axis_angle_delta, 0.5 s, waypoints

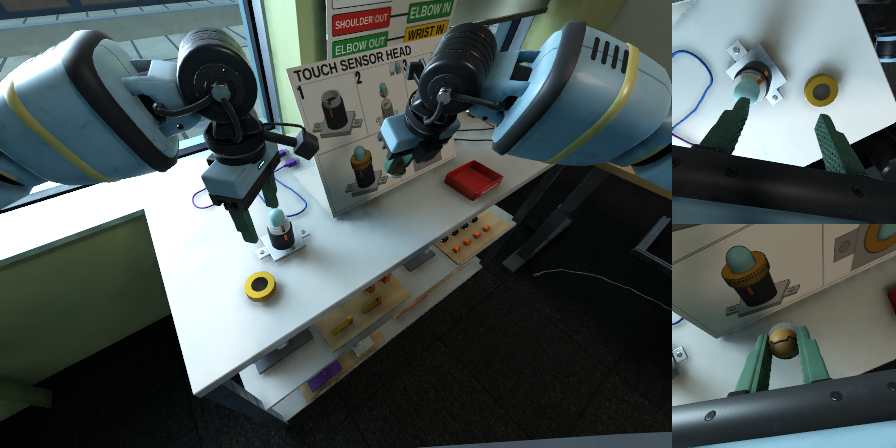R 629 -143 134, 42 8 -90, 32 -95 6, 26. L 506 102 125, 0 1 -100, -95 30 0, 68. Base. Camera 217 -4 428, 66 -3 -75, -5 -100 0

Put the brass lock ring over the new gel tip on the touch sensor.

right position: 0.0 0.0 0.0; gripper: 0.0
left position: -4.5 1.3 -0.8; rotation: 0.00 0.00 1.00 44.6; gripper: 8.1
base: 0.0 0.0 0.0
